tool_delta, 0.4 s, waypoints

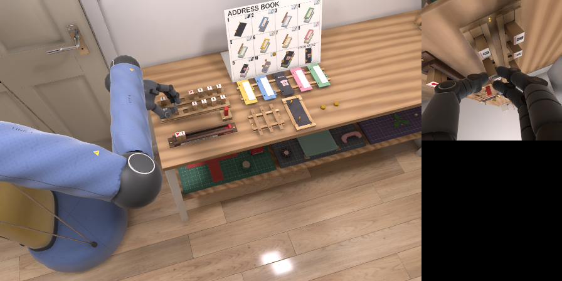R -161 983 741, 61 76 23, 5 -32 95, 8, tips 0 -16 175, 15 17 178, -15 13 176. Base. Camera 1067, -1 86 51, 100 2 0

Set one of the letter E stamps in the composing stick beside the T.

R439438486501499501492t500505498i500493498m500499500 B500500500
